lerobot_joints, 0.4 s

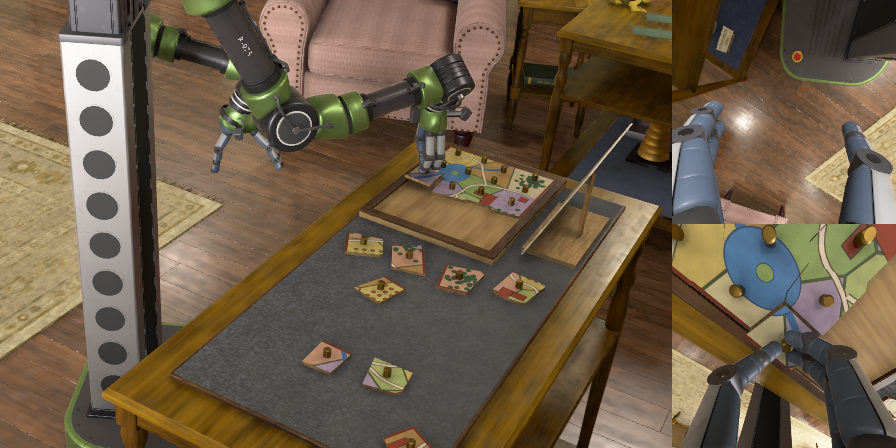R joints -25 21 82 39 -96 103, 523 64 855, 0 -1 -100, 33 -94 1, 3, tips 0 -11 145, 12 9 147, -12 9 147. L joints 0 -46 122 0 -107 0, 128 221 738, 16 0 -99, -99 0 -16, 126, tips 0 75 145, 12 -74 147, -12 -74 147. Torso joints 634. Base. Camera 345 -1796 1826, 0 85 -52, 100 4 6
{"right_j1.pos": -25.3, "right_j2.pos": 21.3, "right_j3.pos": 81.6, "right_j4.pos": 39.5, "right_j5.pos": -96.0, "right_j6.pos": 102.8, "right_grip.pos": 2, "right_thumb_x.pos": 0.0, "right_thumb_y.pos": -11.0, "right_thumb_z.pos": 145.2, "right_index_x.pos": 11.5, "right_index_y.pos": 9.4, "right_index_z.pos": 146.8, "right_middle_x.pos": -11.5, "right_middle_y.pos": 8.8, "right_middle_z.pos": 146.6, "left_j1.pos": -0.1, "left_j2.pos": -45.8, "left_j3.pos": 122.3, "left_j4.pos": 0.0, "left_j5.pos": -107.2, "left_j6.pos": 0.0, "left_grip.pos": 100, "left_thumb_x.pos": 0.0, "left_thumb_y.pos": 75.2, "left_thumb_z.pos": 145.4, "left_index_x.pos": 11.5, "left_index_y.pos": -74.1, "left_index_z.pos": 146.5, "left_middle_x.pos": -11.5, "left_middle_y.pos": -74.1, "left_middle_z.pos": 146.5, "t1.pos": 633.6, "forward.pos": 0.0, "left.pos": 0.0, "turn_left.pos": 0.0}

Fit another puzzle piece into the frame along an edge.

{"right_j1.pos": -25.2, "right_j2.pos": 21.2, "right_j3.pos": 81.1, "right_j4.pos": 39.6, "right_j5.pos": -95.5, "right_j6.pos": 102.2, "right_grip.pos": 0, "right_thumb_x.pos": 0.0, "right_thumb_y.pos": -9.2, "right_thumb_z.pos": 144.6, "right_index_x.pos": 11.5, "right_index_y.pos": 8.0, "right_index_z.pos": 146.0, "right_middle_x.pos": -11.5, "right_middle_y.pos": 6.9, "right_middle_z.pos": 145.8, "left_j1.pos": -0.1, "left_j2.pos": -45.8, "left_j3.pos": 122.3, "left_j4.pos": 0.0, "left_j5.pos": -107.2, "left_j6.pos": 0.0, "left_grip.pos": 100, "left_thumb_x.pos": 0.0, "left_thumb_y.pos": 75.2, "left_thumb_z.pos": 145.4, "left_index_x.pos": 11.5, "left_index_y.pos": -74.1, "left_index_z.pos": 146.5, "left_middle_x.pos": -11.5, "left_middle_y.pos": -74.1, "left_middle_z.pos": 146.5, "t1.pos": 633.6, "forward.pos": 0.0, "left.pos": 0.0, "turn_left.pos": 0.0}
